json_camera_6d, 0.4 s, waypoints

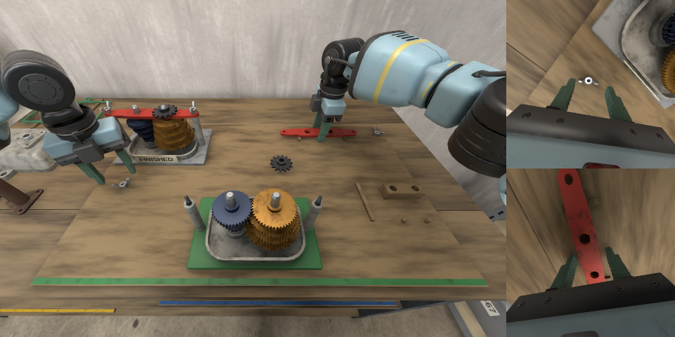R 202 -114 588, -1 66 75, 0 75 -66, 52. L -313 10 436, 0 66 75, 87 -37 33, 54. Base. Head 0 49. Camera 396, 0 -66 -75
{"right": {"position": [0.202, -0.114, 0.588], "rotation": [1.000, 0.003, 0.006, 0.002, 0.750, -0.662], "gripper": 0.052}, "left": {"position": [-0.313, 0.010, 0.436], "rotation": [-0.493, -0.652, 0.576, 0.870, -0.368, 0.328], "gripper": 0.054}, "base": [0.000, 0.000, 0.000], "head": [-0.001, 0.851]}

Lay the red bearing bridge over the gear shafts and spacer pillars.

{"right": {"position": [0.202, -0.114, 0.587], "rotation": [1.000, -0.007, 0.015, 0.015, 0.750, -0.661], "gripper": 0.026}, "left": {"position": [-0.312, 0.011, 0.436], "rotation": [-0.486, -0.657, 0.577, 0.874, -0.360, 0.327], "gripper": 0.054}, "base": [0.000, 0.000, -0.001], "head": [-0.001, 0.851]}
